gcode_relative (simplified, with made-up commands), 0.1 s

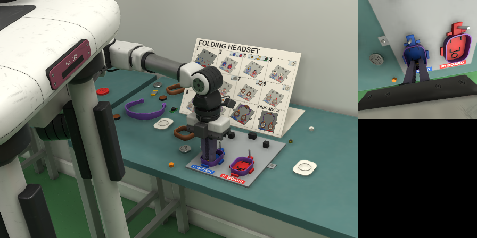R 466 -284 766, -8 3 -100, -33 -94 0, 10. Base. Camera -642 -601 1546, 82 29 -49, 27 -96 -10

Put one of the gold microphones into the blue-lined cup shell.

G91 G1 X0.0 Y0.1 Z1.6 A0.0 B0.0 C0.0 S7.0
